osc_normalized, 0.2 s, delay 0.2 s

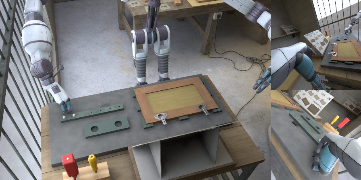R 484 -656 32, 8 3 -100, 92 37 9, 6, tips 24 37 133, 27 73 135, 8 54 82. L 712 318 191, -4 -42 -91, -55 76 -33, 119, tips 21 14 152, 30 -130 154, 6 -130 154. Base. Camera 1407 -522 1078, -67 18 -72, 26 96 0

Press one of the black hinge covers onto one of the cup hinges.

[-0.004, 0.002, 0.076, 0.000, 0.000, 0.000, 1.00, 0.000, 0.000, 0.000, 0.000, 0.000, 0.000, -0.002, 0.013, -0.002, 0.000, 0.000, 0.000, 0.000, 0.000, 0.000, -1.00, 0.000, 0.000, 0.000, 0.000, 0.000, 0.000, 0.000, 0.000, 0.000, 0.000, 0.000, 0.000]
